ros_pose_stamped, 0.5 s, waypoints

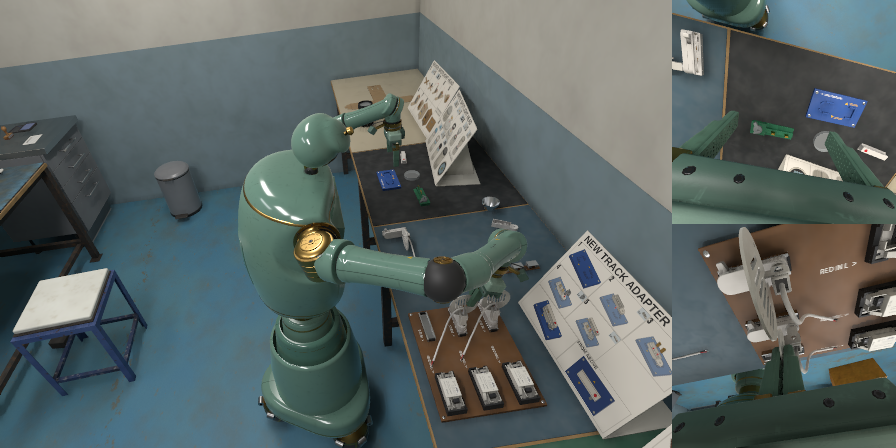R 490 -262 125, -35 0 -94, 0 -100 0, 2. L 423 438 213, 0 -1 -100, 0 100 -1, 110. Base. Camera 116 -1010 1055, 3 79 -62, 99 -11 -10
right_pose: {position: {x: 0.4896, y: -0.2620, z: 0.1246}, orientation: {x: 0.984, y: 0.000, z: -0.178, w: 0.000}}
right_gripper: {position: 0.0020}
left_pose: {position: {x: 0.4231, y: 0.4383, z: 0.2133}, orientation: {x: -0.001, y: -1.000, z: 0.003, w: 0.001}}
left_gripper: {position: 0.1100}
base: {forward: 0.0000, left: 0.0000, turn_left: 0.000}

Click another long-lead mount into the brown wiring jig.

right_pose: {position: {x: 0.4891, y: -0.2614, z: 0.1291}, orientation: {x: 0.985, y: 0.000, z: -0.175, w: 0.002}}
right_gripper: {position: 0.0400}
left_pose: {position: {x: 0.4218, y: 0.4388, z: 0.2138}, orientation: {x: -0.001, y: -1.000, z: 0.003, w: 0.000}}
base: {forward: 0.0000, left: -0.0001, turn_left: 0.000}
